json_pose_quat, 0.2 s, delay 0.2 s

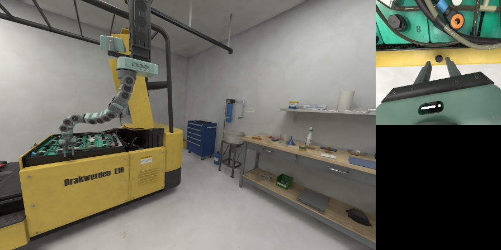R 569 -246 69, 0 0 -100, -98 -19 0, 44. Base. Camera 345 1280 561, -59 -80 -14, -81 58 5
{"arm": {"position": [0.569, -0.246, 0.069], "rotation": [0.000, 0.772, -0.635, 0.001], "gripper": 0.044}, "base": [0.000, 0.000, 0.000]}

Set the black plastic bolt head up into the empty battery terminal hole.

{"arm": {"position": [0.567, -0.245, 0.061]}}
